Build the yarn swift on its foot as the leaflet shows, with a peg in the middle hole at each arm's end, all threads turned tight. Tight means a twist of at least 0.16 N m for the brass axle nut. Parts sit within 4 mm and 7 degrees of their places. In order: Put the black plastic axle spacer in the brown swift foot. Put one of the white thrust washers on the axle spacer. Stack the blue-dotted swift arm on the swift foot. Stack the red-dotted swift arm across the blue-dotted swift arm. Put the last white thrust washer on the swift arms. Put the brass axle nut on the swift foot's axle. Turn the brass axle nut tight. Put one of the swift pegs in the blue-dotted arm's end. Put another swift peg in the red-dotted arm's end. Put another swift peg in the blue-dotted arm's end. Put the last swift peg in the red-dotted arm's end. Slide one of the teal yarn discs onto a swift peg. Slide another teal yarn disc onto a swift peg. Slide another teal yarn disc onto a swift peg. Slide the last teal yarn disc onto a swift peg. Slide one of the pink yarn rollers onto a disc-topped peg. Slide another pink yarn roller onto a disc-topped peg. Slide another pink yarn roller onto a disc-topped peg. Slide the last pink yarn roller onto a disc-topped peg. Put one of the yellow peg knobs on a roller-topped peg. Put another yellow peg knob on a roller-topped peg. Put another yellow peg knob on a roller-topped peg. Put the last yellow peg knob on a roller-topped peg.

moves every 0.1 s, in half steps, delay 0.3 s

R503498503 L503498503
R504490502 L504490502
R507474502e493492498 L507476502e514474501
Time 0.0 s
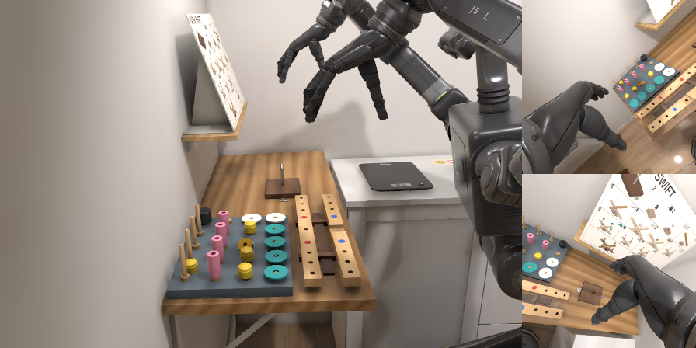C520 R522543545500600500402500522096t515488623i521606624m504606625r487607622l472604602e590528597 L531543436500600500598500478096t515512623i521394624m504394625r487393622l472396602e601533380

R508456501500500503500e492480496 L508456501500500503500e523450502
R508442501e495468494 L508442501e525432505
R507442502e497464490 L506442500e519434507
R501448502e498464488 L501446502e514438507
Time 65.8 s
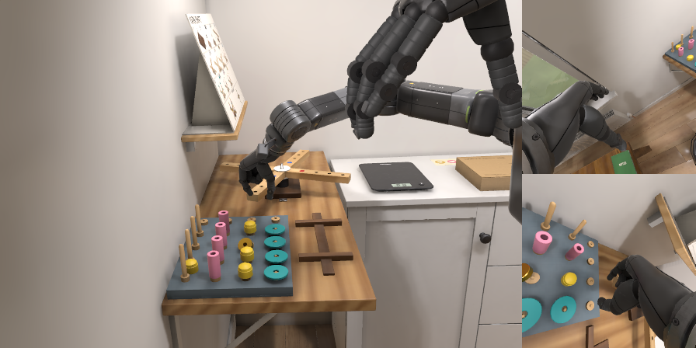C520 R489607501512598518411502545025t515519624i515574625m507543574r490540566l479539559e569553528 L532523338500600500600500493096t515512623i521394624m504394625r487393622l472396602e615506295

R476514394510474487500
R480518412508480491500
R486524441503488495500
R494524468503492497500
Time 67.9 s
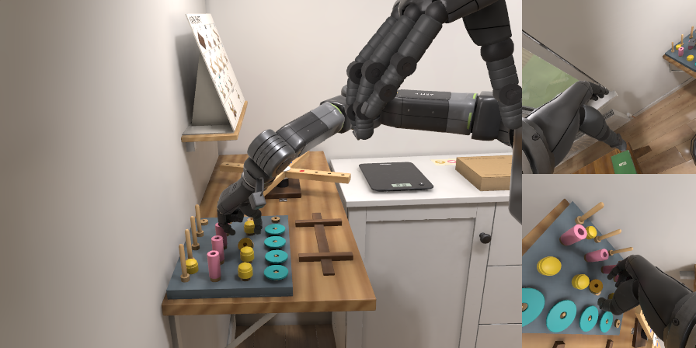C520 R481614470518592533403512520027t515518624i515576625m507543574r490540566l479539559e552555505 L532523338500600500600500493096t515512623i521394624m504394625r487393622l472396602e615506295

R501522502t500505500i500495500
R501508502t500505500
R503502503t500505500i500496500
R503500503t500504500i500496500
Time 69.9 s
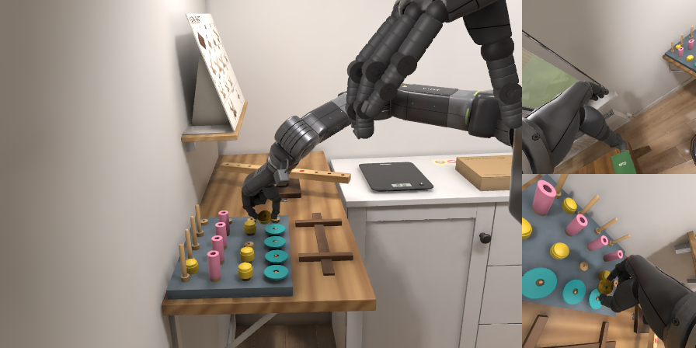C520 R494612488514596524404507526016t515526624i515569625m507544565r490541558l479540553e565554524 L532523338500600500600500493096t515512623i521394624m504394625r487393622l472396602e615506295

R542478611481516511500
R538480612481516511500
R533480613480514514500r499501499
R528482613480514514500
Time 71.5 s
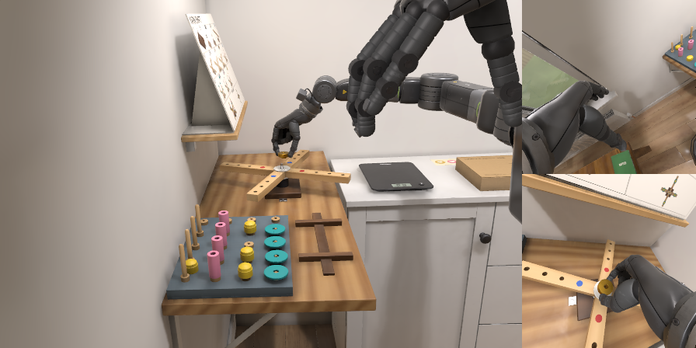C520 R507601572485596477417500556016t515526624i515569625m507545563r489542556l478542551e611557550 L532522339500600500600500493096t515512623i521394624m504394625r487393622l472396602e615506295

hold
R500498497
R499498498500502500500
R500500497
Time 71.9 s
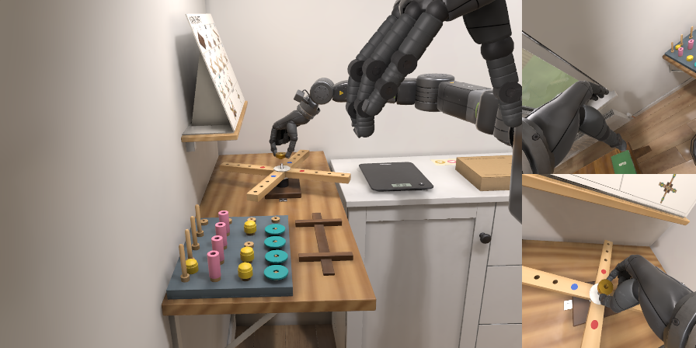C520 R507602573484596477417500556016t515526624i515569625m507545563r489542556l478542551e610557550 L532522339500600500600500493096t515512623i521394624m504394625r487393622l472396602e615506295

R502502496
R502504496
R502506496
R500510497
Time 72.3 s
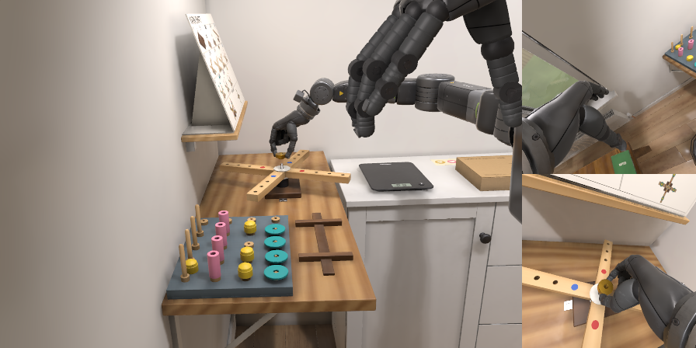C520 R507603573484596477418500557016t515526624i515569625m507545563r489542556l478542551e610557550 L532522339500600500600500493096t515512623i521394624m504394625r487393622l472396602e615506295

R502512499
R500510500
R499508498
R499510498
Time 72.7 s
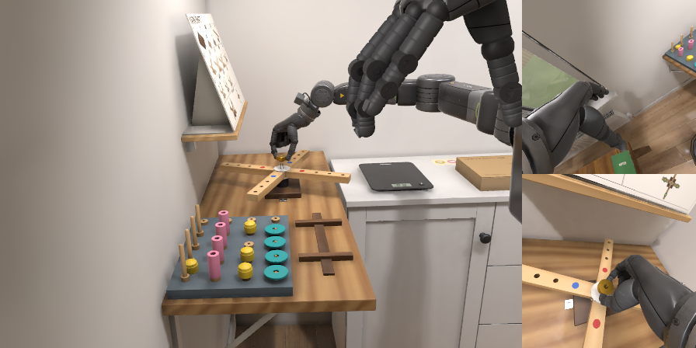C520 R507605573484596477418500557016t515526624i515569625m507545563r489542556l478542551e611558550 L532522339500600500600500493096t515512623i521394624m504394625r487393622l472396602e615506295

R500510497
R500510497
R500508497
hold
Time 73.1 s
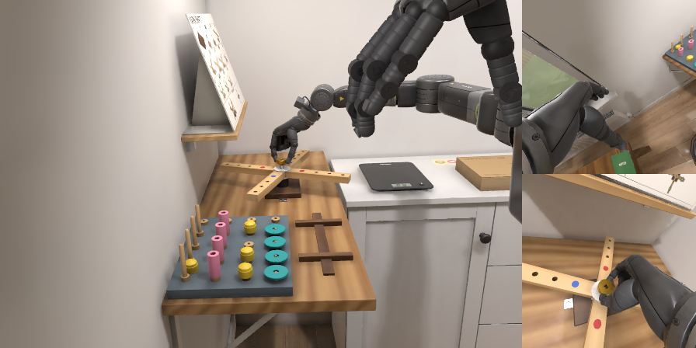C520 R507607573484596477418500557016t515526624i515569625m507545563r489542556l478542551e611558550 L532522339500600500600500493096t515512623i521394624m504394625r487393622l472396602e615506295

R500496497
hold
R499498498
hold
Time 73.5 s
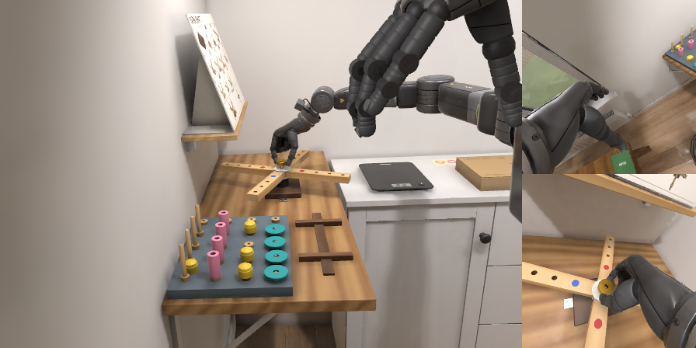C520 R507608573484596477418500557016t515526624i515569625m507545563r489542556l478542551e611558550 L532522339500600500600500493096t515512623i521394624m504394625r487393622l472396602e615506295

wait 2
R500498497500514500500
R502498496499530498500
R502498496500540500500
R502498496500540500500
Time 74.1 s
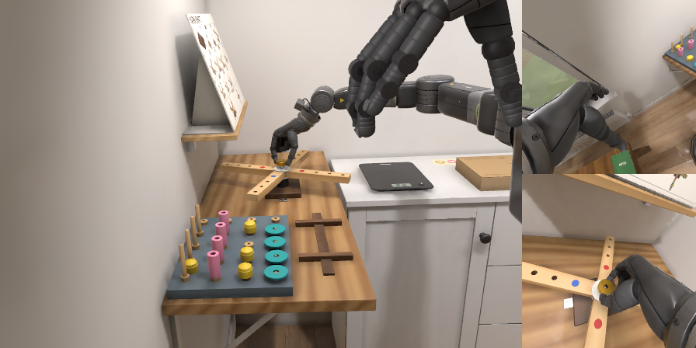C520 R507608573484596477418500557016t515526624i515569625m507545563r489542556l478542551e611558550 L532522339500600500600500493096t515512623i521394624m504394625r487393622l472396602e615506295

R502498496500540500500
R500498494500540500500
R500498494500542500500
R500498494500542500500
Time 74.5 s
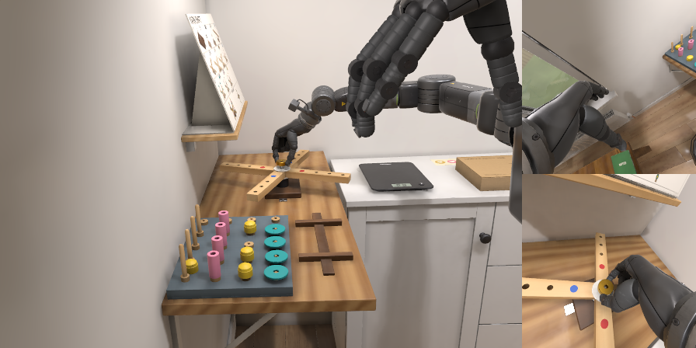C520 R507608573479596482435500576016t514526624i515569625m507545563r489542556l478542551e611558550 L532522339500600500600500493096t515512623i521394624m504394625r487393622l472396602e615506295

R499498496500542500500
R499498496500540500500
R499498496500540500500
R499498496500538500500t502510498i501489498
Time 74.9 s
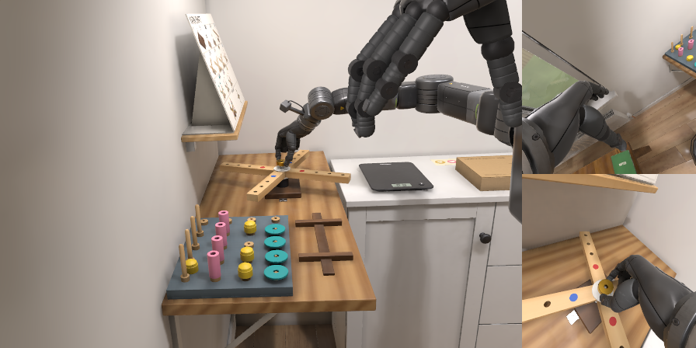C520 R507608572475596487456500590016t514526624i515569625m507545563r489542556l478542551e609558550 L532522339500600500600500493096t515512623i521394624m504394625r487393622l472396602e615506295

R500496497500524500500t501503499i501496499
Rt500499500i500501500
Rt500499500i500501500
R499494498t500498500i500502500
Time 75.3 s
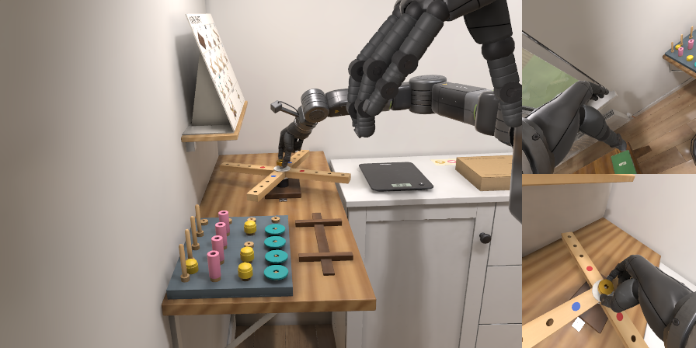C520 R507608572472596495484500599016t514526624i515569626m507545563r489542556l478542551e604558549 L532522339500600500600500493096t515512623i521394624m504394625r487393622l472396602e615506295

R497494500502494496500t500498500i500502500
R496496501502486493500t501494500i500505500m500500502r500499501l500499501
R494500502505476490500t501489500i500510500m500499506r501497503l500500503
R494500505507470489500t501485500i500514500r500499506l500499504
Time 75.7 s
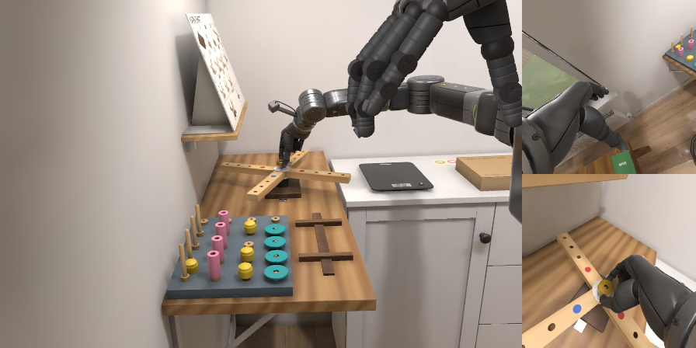C520 R507608572472596496486500599019t513524624i515571626m507545563r489542556l478542551e604558549 L532522339500600500600500493096t515512623i521394624m504394625r487393622l472396602e615506295

R493500504507466486500t501486500i500513500m500500506r500499504l501498506
R493498504507466486500m499500506r500500503
R491498502507466486500r500500502l500499502
R491500502508466488500r500500502l500500502
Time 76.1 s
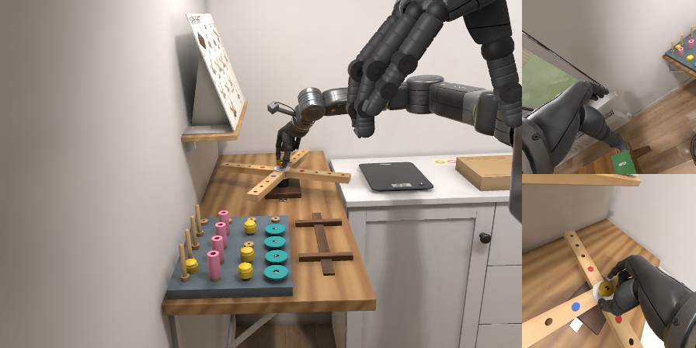C520 R506608573478597495472499596034t514514624i515581626m507544568r490540559l478542553e603558548 L532522339500600500600500493096t515512623i521394624m504394625r487393622l472396602e615506295

R491500502507466486500m500500501r500500502e495492497
R493500504507466486500r500500502
R493498504507470489500r500500502
R496500501505474490500r500500502l501499501
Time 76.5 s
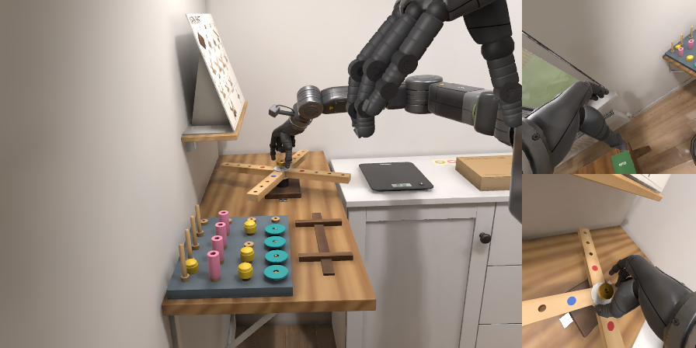C520 R505608574490599496448498585047t515504624i515589626m506544574r490540563l478540558e602557548 L532522339500600500600500493096t515512623i521394624m504394625r487393622l472396602e615506295

R496500501505482493500
R497498500503488495500
R499498498
R499498498500496500500
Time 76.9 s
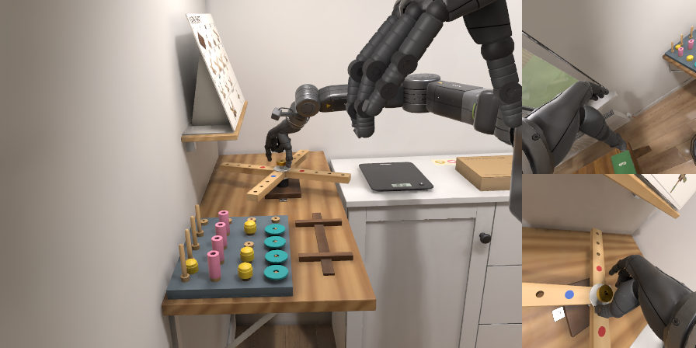C520 R504608574498600499432500573047t515504624i515589626m506544574r490540565l479539559e600557547 L532523339500600500600500493096t515512623i521394624m504394625r487393622l472396602e615506295

hold
hold
hold
hold
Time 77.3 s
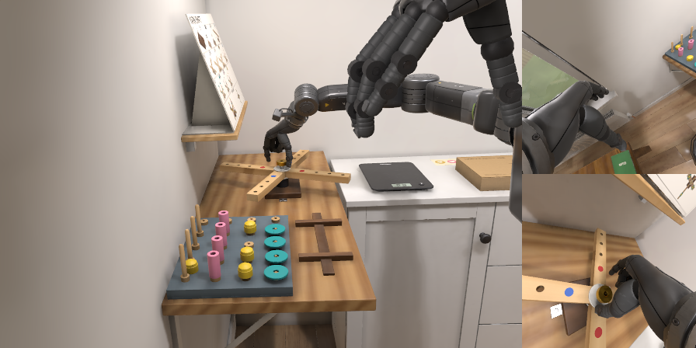C520 R503609575500600500429500570047t515504624i515589626m506544574r490540566l479539560e600557547 L532522339500600500600500493096t515512623i521394624m504394625r487393622l472396602e615506295

hold
R499498496
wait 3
R492496509
R481496518
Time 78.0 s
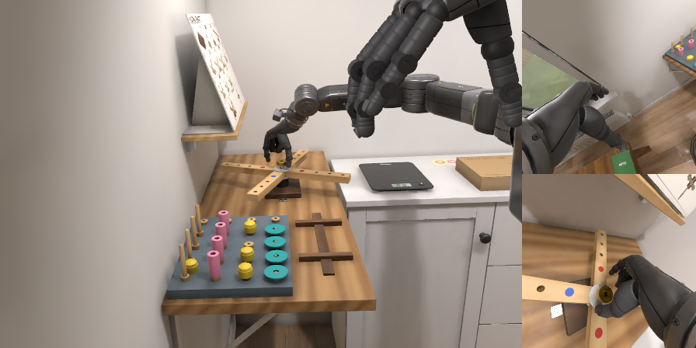C520 R503609574500600500429500570047t515504624i515589626m506544574r490540566l479539560e600557547 L532522339500600500600500493096t515512623i521394624m504394625r487393622l472396602e615506295

R475496514
R474498501
R473498499t501508501
R472498508t501511501
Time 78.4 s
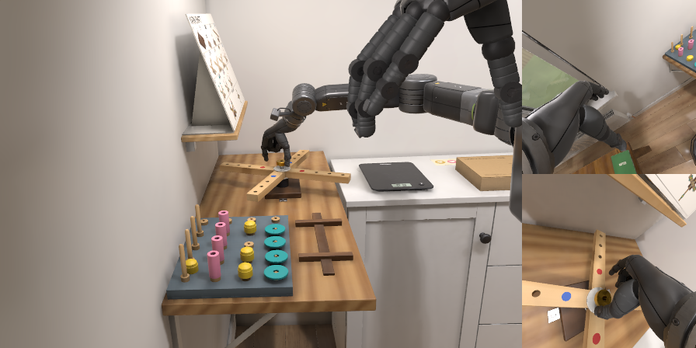C520 R501608577500600500429500570054t514498624i515589626m506544574r490540566l479539560e596557546 L532522339500600500600500493096t515512623i521394624m504394625r487393622l472396602e615506295

R477498519t500513501
R486500527t497514501
R499500533t495514501
R510500531502500499500t492511500
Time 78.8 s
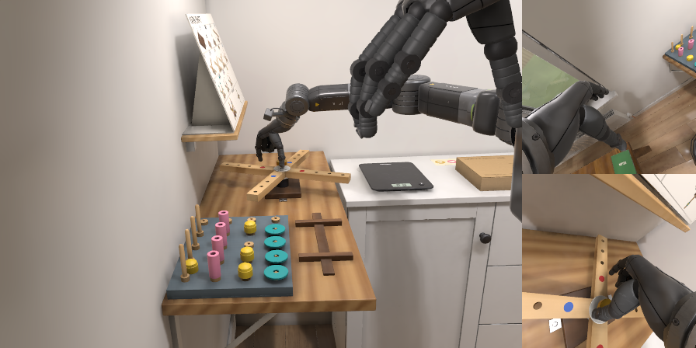C520 R497608576500600500428500570055t519496624i515589626m506544574r490540566l479539560e592557544 L532522338500600500600500493096t515512623i521394624m504394625r487393622l472396602e615506295

R523500527t489507500
R530502519t488501499
R533502508t489495499
R532502494t492489499
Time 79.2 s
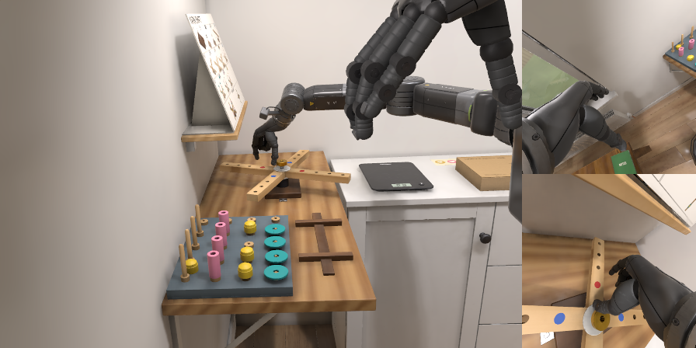C520 R495608581500600500429500570039t522513625i515589626m506544574r490540566l479539560e589557543 L531523338500600500600500493096t515512623i521394624m504394625r487393622l472396602e615506295

R524498482t496487500
R515496474t501487500
R502496472t504490500
R492498472t507492500
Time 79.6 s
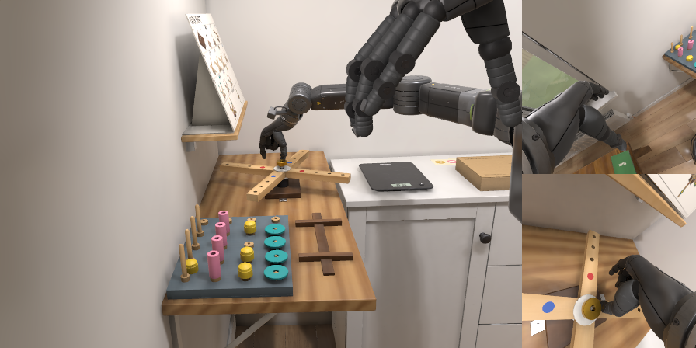C520 R501609583500600500429500570038t508513624i515589626m506544574r490540566l479539560e594557545 L532522339500600500600500492096t515512623i521394624m504394625r487393622l472396602e615506295

R482498476t509496501
R476498481t510500501
R472498492t512503501
R470498502t511507501
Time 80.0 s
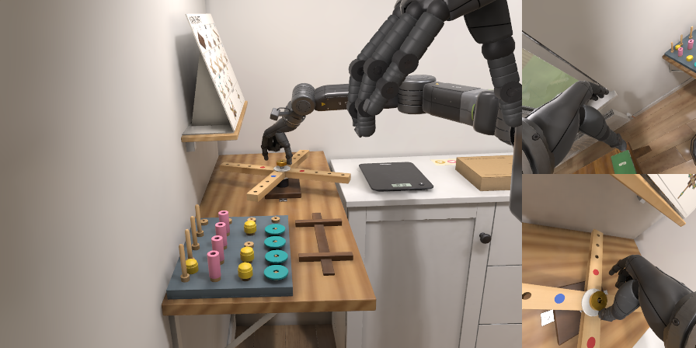C520 R502609578500600500429500570052t506499623i515589626m506544574r490540566l479539560e597557546 L532522339500600500600500492096t515512623i521394624m504394625r487393622l472396602e615506295

R473498515t507511501
R482500526t501511501
R497500531t497510500
R509498529t494509500
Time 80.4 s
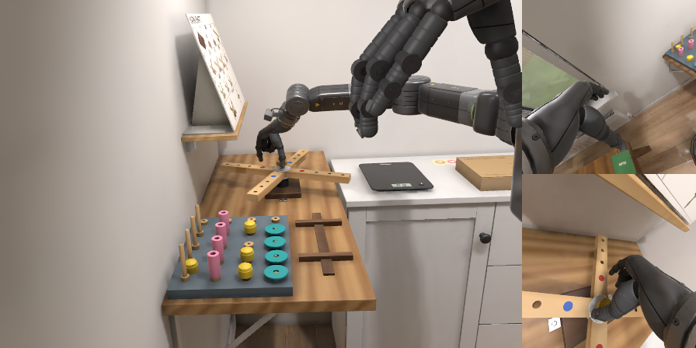C520 R496608577500600500428500570053t522498624i515589626m506544574r490540566l479539560e591557544 L532523338500600500600500493096t515512623i521394624m504394625r487393622l472396602e615506295

R521498524
R530500519t491502500
R535500510t488497501
R534502497t487491501
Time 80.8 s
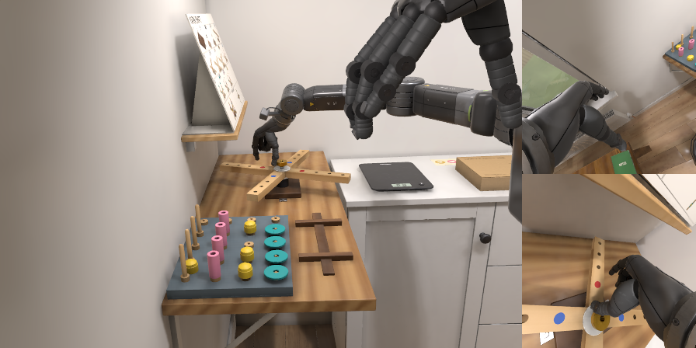C520 R495609581500600500429500570042t526509624i515589626m506544574r490540566l479539560e589557543 L531523338500600500600500493096t515512623i521394624m504394625r487393622l472396602e615506295

R530502485t487484500
R522502476t491478499
R507500468t498477499
R494498468t503484499
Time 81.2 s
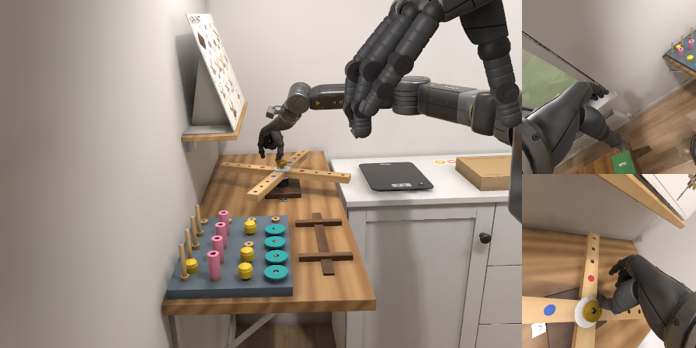C520 R500608583500600500429500570030t514522624i515589626m506544574r490540566l479539560e594557545 L531523339500600500600500492096t515512623i521394624m504394625r487393622l472396602e615506295

R482498476t505492500
R477498485t506498500
R476500497t506502501
R475498505t506506501
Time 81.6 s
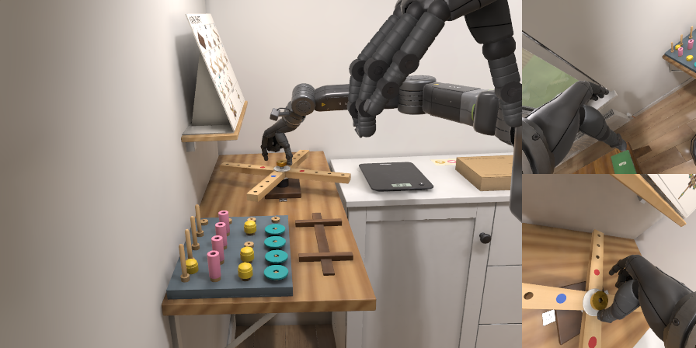C520 R501609577500600500428500570057t509495623i515589626m506544574r490540566l479539560e596557546 L532522338500600500600500493096t515512623i521394624m504394625r487393622l472396602e615506295

R479498515t505509501
R484500524t502512501
R497500531t498512500
R509500532t494510500
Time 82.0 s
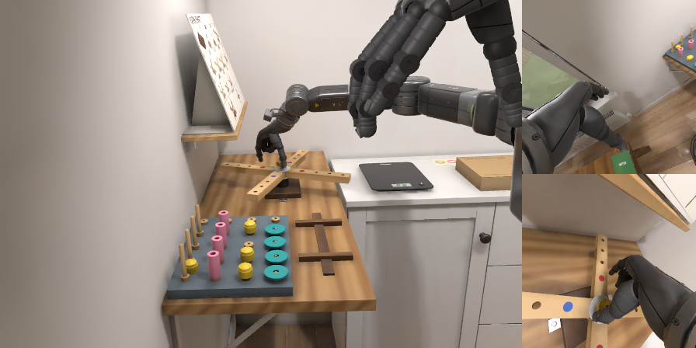C520 R497609576500600500428500570059t517493623i515589626m506544574r490540566l479539560e592558544 L532522338500600500600500493096t515512623i521394624m504394625r487393622l472396602e615506295

R522500529t491509500
R531502524
R536502514t487501500e529494515
R537504503t485493500
